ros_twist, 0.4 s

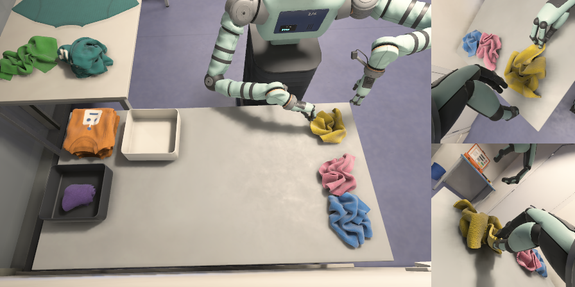R 446 40 825, 21 44 -87, 37 79 49, 0, tips 12 33 105, 19 43 106, 3 39 104. L 408 191 922, -29 8 -95, -92 25 31, 39, tips 12 -14 104, 18 -65 105, 3 -65 105. Base. Camera 995 -359 1797, -42 -1 -91, 5 100 -3

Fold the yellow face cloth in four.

right_twist: {linear: {x: 0.001, y: -0.025, z: 0.081}, angular: {x: -0.16, y: 0.08, z: -0.17}}
right_gripper: {position: 0.000}
right_thumb: {thumb_x: 0.001, thumb_y: 0.010, thumb_z: -0.005}
right_index: {index_x: -0.001, index_y: -0.007, index_z: -0.004}
right_middle: {middle_x: 0.001, middle_y: -0.003, middle_z: -0.001}
left_twist: {linear: {x: 0.000, y: 0.000, z: 0.000}, angular: {x: 0.00, y: 0.00, z: 0.00}}
left_gripper: {position: 0.039}
left_thumb: {thumb_x: 0.000, thumb_y: 0.000, thumb_z: 0.000}
left_index: {index_x: 0.000, index_y: 0.000, index_z: 0.000}
left_middle: {middle_x: 0.000, middle_y: 0.000, middle_z: 0.000}
cmd_vel: {linear: {x: 0.000, y: 0.000}, angular: {z: 0.000}}
